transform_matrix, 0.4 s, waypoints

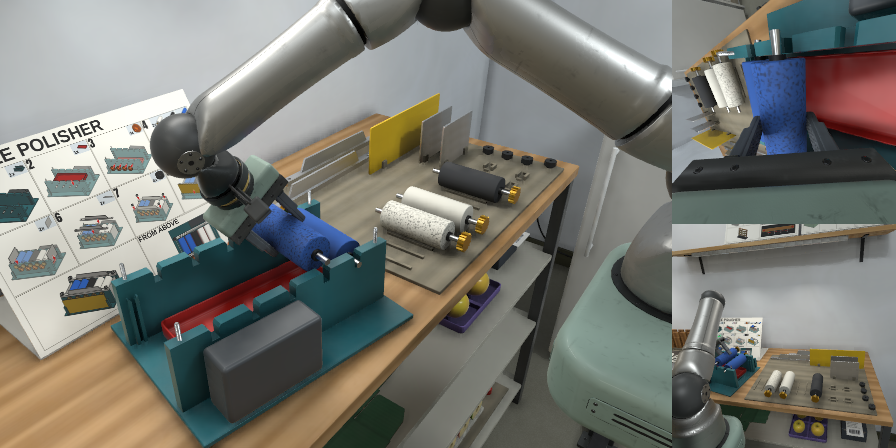R 538 209 962, -12 -60 -79, 16 78 -61, 55. Base. Camera 35 725 1408, 53 -67 -52, -79 -61 0
matrix: -0.981 0.157 -0.116 0.538 0.195 0.776 -0.599 0.209 -0.004 -0.610 -0.792 0.962; gripper: 0.055
base: 0.000 0.000 0.000

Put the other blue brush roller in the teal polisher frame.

matrix: -0.981 0.153 -0.122 0.538 0.196 0.773 -0.603 0.209 0.002 -0.615 -0.788 0.953; gripper: 0.045
